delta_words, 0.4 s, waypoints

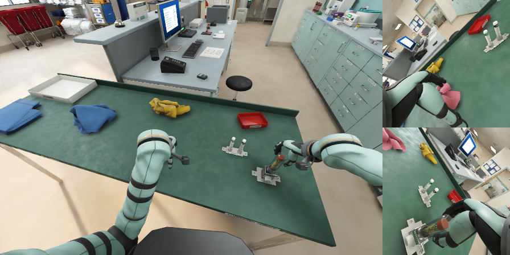R 344 476 292, 0 100 -2, -14 2 99, 40, tips 12 13 104, 18 65 105, 4 66 105. L -73 461 301, 0 100 0, -7 0 -100, 81, tips 13 10 103, 18 -89 104, 3 -89 105. Base. Camera 641, 0 72 69, 100 0 0

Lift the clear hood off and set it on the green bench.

R up 2 away 3 tipaway 1 cw 40 tipright 1 close 9t500506500i500500500m500495500 L right 0 B500500500
